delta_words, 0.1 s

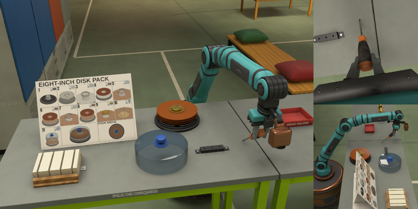R 375 697 1038, -3 98 18, 99 0 17, 29. Base. Camera 814, -2 47 88, 100 3 0

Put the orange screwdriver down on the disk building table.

R right 5 down 37 near 26 tipnear 1 close 5 B500500500
